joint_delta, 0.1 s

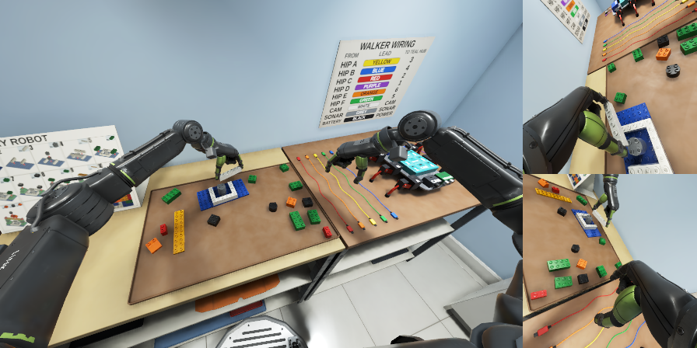R joints 57 68 -42 101 95 -74 -22, 477 -314 164, 0 1 -100, 67 75 0, 51, tips 15 2 124, 15 92 126, 6 44 74, -10 40 66, -22 39 59. L joints 77 22 -72 64 87 -62 -22, 611 49 97, -2 1 -100, -51 86 1, 65, tips 15 9 124, 15 -97 126, 6 -45 62, -10 -43 56, -22 -42 51. Torso joints 393. Base. Camera 106 -11 547, 72 -9 -68, -12 -99 0

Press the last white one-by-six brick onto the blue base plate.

R499501500500501501499500t500500500i500500500m500500500r500500500l500500500 L478495530381587456262485t501465503i501530501m500500500r500500500l500500500 B500500500
